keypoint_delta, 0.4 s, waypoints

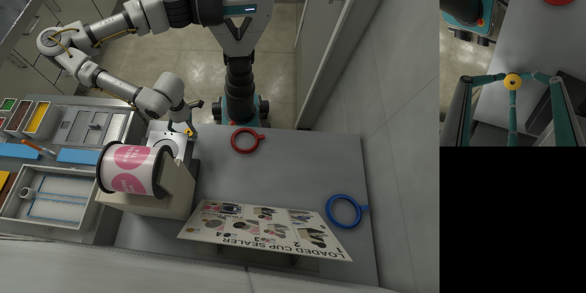R -205 848 457, 0 100 0, -26 0 -97, 35, tips 0 -24 198, 21 12 199, -20 12 198. Base. Camera 887, -8 91 41, 100 9 0

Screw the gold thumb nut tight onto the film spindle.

R500494500496500485504500515t500517495i478486491m520487492 B500500500
